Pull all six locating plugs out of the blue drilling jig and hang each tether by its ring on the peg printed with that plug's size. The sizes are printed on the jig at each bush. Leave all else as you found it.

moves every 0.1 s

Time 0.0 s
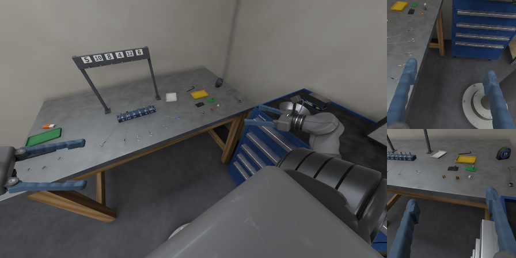C547 R571603374436535568570492571124e600626260 L419584297571555544546512412124e366600202

hold
Re507494495
Re519484488
Re529474481
Re534468479
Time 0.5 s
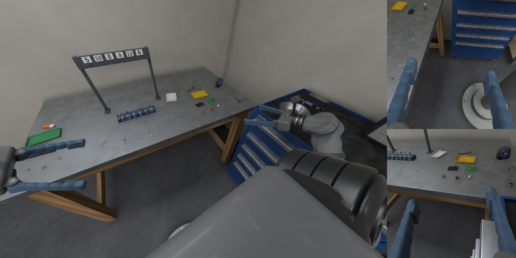C547 R571603374436536568570492571124e605622257 L419584297571555544546512412124e366600202

Re534464480
Re533461482
Re532459484
Re531457486
Re529455489
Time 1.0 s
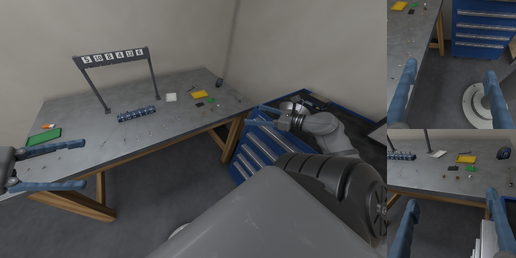C547 R570603374436536568570492571124e619605250 L419584297571555544546512412124e366600202

Re527454491
R495498502502499502500e519467498 L496498500501498499500
R488494506503498505500 L489495500502496497500
R476489512506497509500 L478490499504492495500
R464483519509495514500 L468485499505488493500
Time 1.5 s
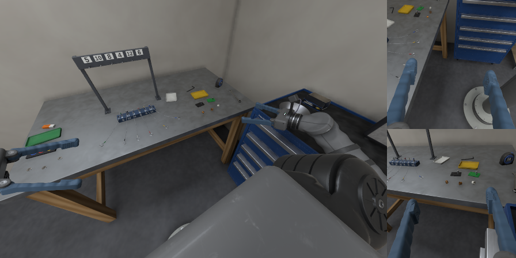C547 R566601376432529568569493572124e625595250 L414582297570551550551513415124e367601200

R455478523511494517500 L460482499506485491500
R450475525512493519500 L456480499507483490500e512514476
R449473525512493520500 L455479499508482489500
R449471525512494521500 L455478498508482489500
R450469525511495522500 L454478498508482489500
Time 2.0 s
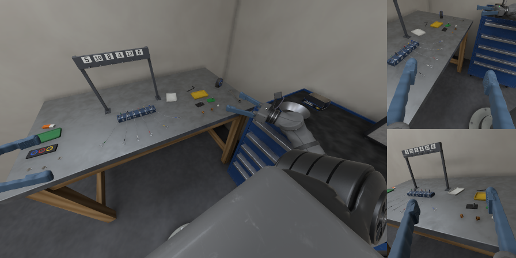C547 R545591386422497563563499578124e615612265 L396573296562535571572512431124e371606190

R451468524510495523500 L454479498507482489500
R451466524509496523500 L454479498508482489500
R451466524507496523500 L454479498508482489500e514516498
R450465525505497524500 L454479498508483489500e513516502
R449464526503497524500 L454479498507483490500e512514504
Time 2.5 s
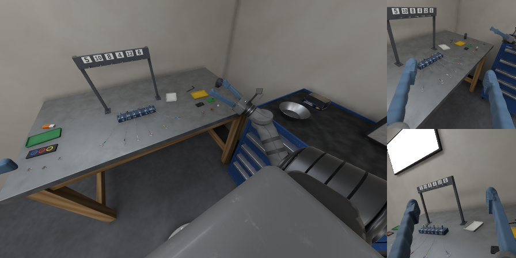C547 R524577397425464556556511582124e593628282 L377564295546517587588505453124e376612187

R447465527501498524500 L460482499506485491500
R445466527499498523500 L469486499505488493500
R444469526497498522500 L480491499504492495500
R442471526495497520500 L489495499
R440475524493497518500
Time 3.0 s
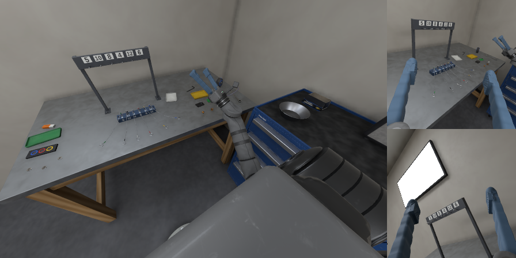C547 R510564405438444555549528583124e569635295 L372560294536509593593500464124e383615188

R438479523491497515500
R436483520489497513500
R435487518488497510500
R433491515487496507500
R432494511487496504500
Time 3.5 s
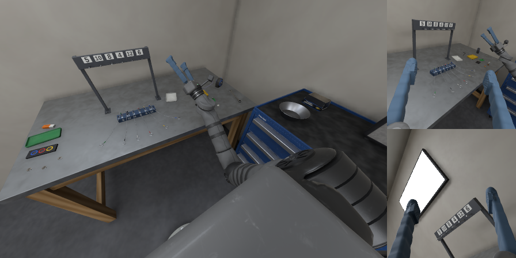C547 R480556414446442561536549579124e549632306 L371560294535509593594500465124e383615188

R431497508487495501500
R430500505487495499500
R431503502488495497500
R431508499488496494500
R432511495488496492500
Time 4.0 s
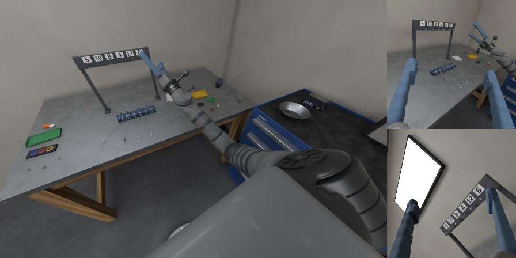C547 R450554415440453565532561572124e549620323 L371560294535509593594500465124e383615188

R432514492488495489500
R433518489488495487500
R433520487489495485500
R435523483490495483500
R436525480491495481500
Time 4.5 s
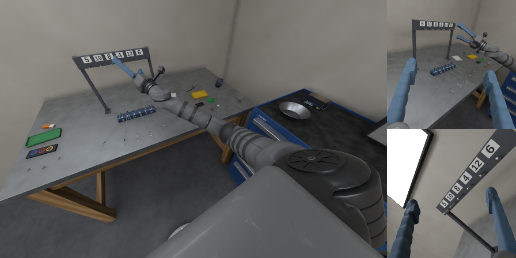C547 R421561410430475567538565565124e543604338 L371560294535509593594500465124e383615188

R440528477492496479500
R443531477493496477500
R450532476495496475500
R458533478496497475500
R466533479497498475500
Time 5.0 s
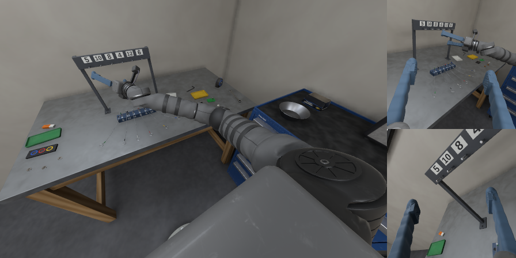C547 R393573401423504563555555563124e526588348 L366560295534509594594500466124e379615189

R472532480498498475500
R479531483499499474500
R485530486500499474500
R491529489501500474500
R496527492502500475500
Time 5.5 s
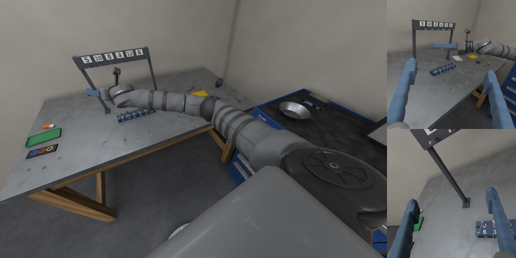C547 R392586394429531564571532563124e522577346 L371560294535509593594500465124e383615188

R501525494503501475500
R504525496503501475500
R505522497503502477500
R505519498503502480500
R504514499502501485500
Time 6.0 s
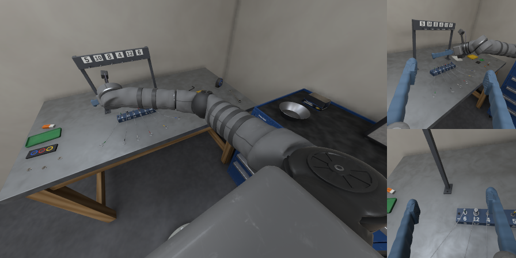C547 R393596392444549567578504563124e514570345 L371560294535509593594500465124e383615188

hold
hold
hold
hold
R499506504500503500460
R498514508501506501460
